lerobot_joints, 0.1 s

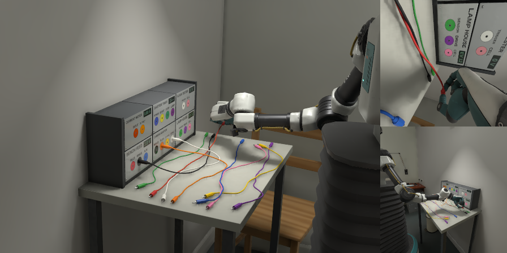R joints 10 35 69 -25 -46 7, 455 -649 68, -13 -80 -59, 99 -16 1, 1, tips 18 34 106, 19 57 108, 7 45 63, -10 43 56, -22 42 51. Torso joints 439. Base. Camera 296 1158 621, 15 -94 -30, -99 -17 2
{"j1.pos": 10.1, "j2.pos": 34.7, "j3.pos": 68.5, "j4.pos": -24.5, "j5.pos": -46.1, "j6.pos": 7.3, "grip.pos": 2, "thumb_x.pos": 17.6, "thumb_y.pos": 34.3, "thumb_z.pos": 106.2, "index_x.pos": 18.6, "index_y.pos": 56.7, "index_z.pos": 108.0, "middle_x.pos": 6.6, "middle_y.pos": 45.0, "middle_z.pos": 62.8, "ring_x.pos": -10.1, "ring_y.pos": 43.1, "ring_z.pos": 55.9, "little_x.pos": -21.8, "little_y.pos": 41.5, "little_z.pos": 50.8, "t1.pos": 439.0, "forward.pos": 0.0, "left.pos": 0.0, "turn_left.pos": 0.0}

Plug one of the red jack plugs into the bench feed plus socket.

{"j1.pos": 7.2, "j2.pos": 37.1, "j3.pos": 78.3, "j4.pos": -15.3, "j5.pos": -46.8, "j6.pos": -4.3, "grip.pos": 1, "thumb_x.pos": 18.2, "thumb_y.pos": 39.1, "thumb_z.pos": 104.0, "index_x.pos": 19.4, "index_y.pos": 51.9, "index_z.pos": 105.7, "middle_x.pos": 6.6, "middle_y.pos": 45.0, "middle_z.pos": 63.8, "ring_x.pos": -10.0, "ring_y.pos": 42.8, "ring_z.pos": 55.9, "little_x.pos": -21.4, "little_y.pos": 41.3, "little_z.pos": 50.9, "t1.pos": 439.0, "forward.pos": 0.0, "left.pos": 0.0, "turn_left.pos": 0.0}
